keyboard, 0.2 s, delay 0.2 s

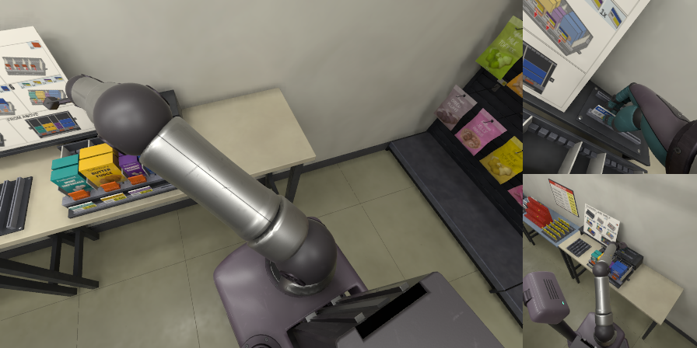R -472 582 592, -5 99 14, -32 -15 94, 0, tips 15 41 125, 24 54 126, 6 54 125, -10 41 60, -21 40 54. Base. Camera 693, 0 86 51, 100 0 0

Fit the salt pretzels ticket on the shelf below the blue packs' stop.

> d9 r18 s22 i2
